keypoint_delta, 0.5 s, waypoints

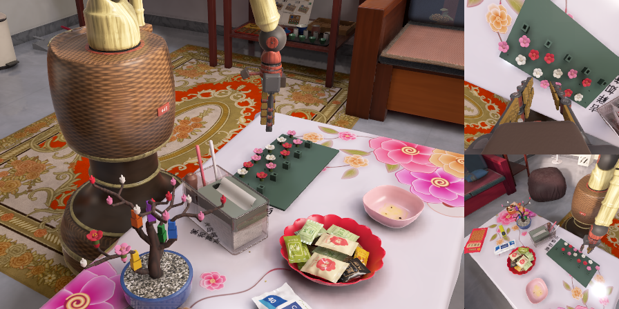R 110 727 1420, -2 100 -1, 3 0 -100, 39. Base. Camera 855, -1 51 86, 100 1 0

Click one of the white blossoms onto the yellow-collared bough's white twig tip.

R507564511499500501502501501 B500500500
